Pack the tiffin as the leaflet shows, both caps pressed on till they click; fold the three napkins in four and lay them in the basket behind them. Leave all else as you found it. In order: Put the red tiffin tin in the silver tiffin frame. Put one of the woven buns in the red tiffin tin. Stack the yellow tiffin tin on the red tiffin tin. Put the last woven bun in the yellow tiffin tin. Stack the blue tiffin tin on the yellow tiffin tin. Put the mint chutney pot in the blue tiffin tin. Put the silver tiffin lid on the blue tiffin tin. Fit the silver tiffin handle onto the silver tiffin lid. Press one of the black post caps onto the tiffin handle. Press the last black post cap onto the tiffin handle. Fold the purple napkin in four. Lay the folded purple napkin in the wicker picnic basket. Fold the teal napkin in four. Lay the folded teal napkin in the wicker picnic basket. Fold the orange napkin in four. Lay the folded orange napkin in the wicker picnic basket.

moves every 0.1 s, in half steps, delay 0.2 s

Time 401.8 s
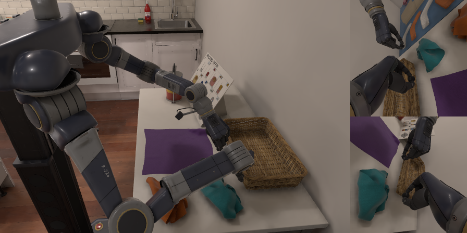C534 R559654394532595502516493599006t515530624i516558626m507545562r490543556l478542551e479619326 L546657433530595508458506591006t515469624i516441625m507455563r490457556l478458551e471612511

R463468529500528500500t502518494i503482493 L475458538502484502500t501491497i501509497
R461470531500528500500t502519494i502480492 L476460540500484502500t501489497i501511497
R461472533500528500500 L476464542500484500500t502486497i502513496
R461474533500528500500t503519493 L476466544500484500500t502489497i502511496
R463472533500528502500i504481492 L478466546500482500500t501492498i501508497
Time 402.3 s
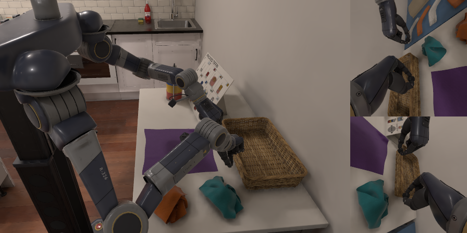C534 R549645401531595493541493591006t514531624i516558625m507545562r490543556l478542551e475621325 L540645443528595513445505583006t514469624i516441625m507455563r490457556l478458551e464610517

R463472533500528502500 L480464544500482500500t501491498i501509497
R463472531500528500500 L480464544502484500500t501492498i501508498e480486522
R463472531500528500500t503517495i501483493 L478466544502484500500e480484522
R461472531500528500500t504519494i500481492 L476466544500484500500
R461472531498528500500 L478466544500482502500
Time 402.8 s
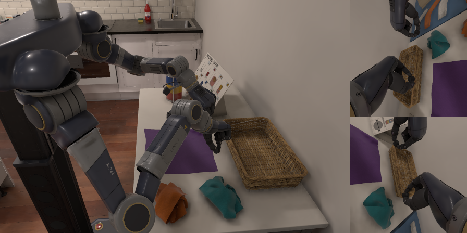C534 R539638410528595486563493577005t514532623i519558626m507545562r490543556l478542551e478624333 L534636456526595517432505573006t515469624i516441626m507455563r490457556l478458551e456609523

R463472531498528500500e540484546 L478464544500482502500
R463472531500528500500 L478466544502484500500
R465474527500526500500 L480470540502486500500
R470478523500522500500t503517495i503484494 L483474533500488500500
R478486516500516500500t503515496i503486495 L488480521500490500500
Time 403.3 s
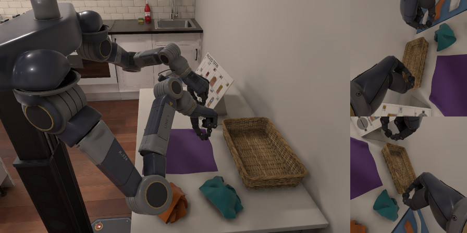C534 R529630418523595479581493558006t515531624i516558625m507545562r490543556l478542551e486622345 L529627468523595521422505562006t515469624i516441626m507455563r490457556l478458551e449607528

R487492509500510500500t502509498i501492498r500500499 L491488511
R494496501 L496492504
hold
Ri501491497 L498500498500498500500
hold
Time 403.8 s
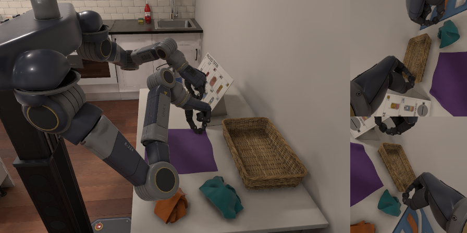C534 R526628422520595476587493549006t516531624i516559626m507545562r490543556l478542551e491620353 L526623473522595522418505557006t515469624i516441626m507455563r490457556l478458551e446605530

hold
hold
L498498498
L498496496
hold
L498498496
